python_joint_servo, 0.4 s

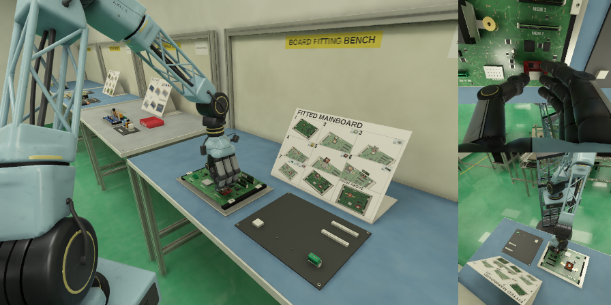R joints -23 29 -38 115 19 45 96, 617 -88 67, -5 -6 -100, -52 -85 8, 17, tips 0 -21 176, 30 19 178, 0 19 178, -30 19 178. Torso joints 446. Base. Camera -105 -378 527, 86 30 -41, 31 -95 -5
arm.servo_j([-0.408, 0.509, -0.659, 2.014, 0.338, 0.782, 1.681])
arm.gripper.move(0.017)
arm.move_thumb(0.000, -0.021, 0.176)
arm.move_index(0.030, 0.019, 0.178)
arm.move_middle(0.000, 0.019, 0.178)
arm.move_ring(-0.030, 0.019, 0.178)
torso.move(0.446)
base.move(0.000, 0.000, 0.000)

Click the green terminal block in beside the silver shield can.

arm.servo_j([-0.422, 0.484, -0.676, 2.004, 0.316, 0.814, 1.696])
arm.gripper.move(0.018)
arm.move_thumb(0.000, -0.022, 0.176)
arm.move_index(0.030, 0.020, 0.178)
arm.move_middle(0.000, 0.018, 0.178)
